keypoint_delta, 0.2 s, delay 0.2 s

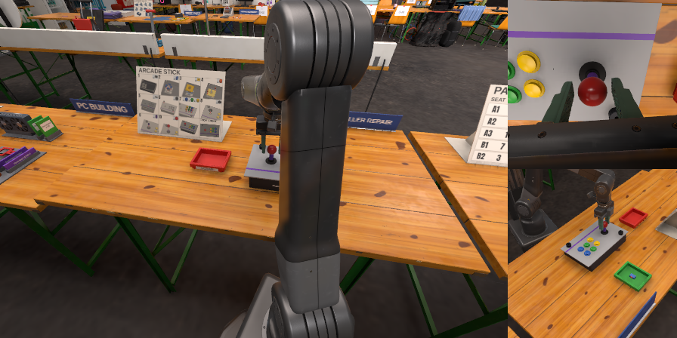R 64 456 611, 0 100 0, -100 0 7, 47. Base. Camera 569, 0 67 74, 100 0 0

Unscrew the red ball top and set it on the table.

R500500499498500475504500530 B500500500
